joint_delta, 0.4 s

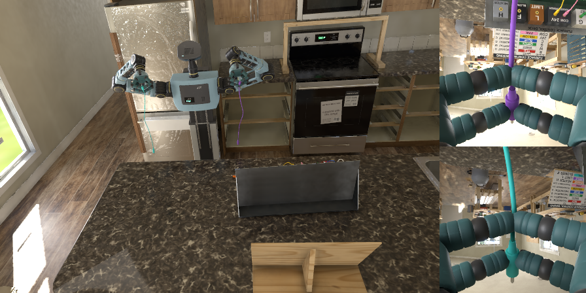R joints 138 70 -85 117 -84 81 128, 461 -234 485, 79 21 -58, -26 97 0, 0, tips 19 -4 108, 19 6 108, -19 9 107, -19 -10 107. L joints 146 70 -94 118 84 -93 -36, 462 305 482, 81 13 -57, -17 99 -1, 0, tips 19 4 107, 19 -6 108, -19 -9 108, -19 9 107. Torso joints 764. Base. Camera 2092 297 1146, -84 -7 -54, -3 100 -8

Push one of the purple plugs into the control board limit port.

R500501500500500500499501t500512489i500481480m500482484r500518484 L500499500500500500500500t500487489i500518482m500518483r500483484 B500513490
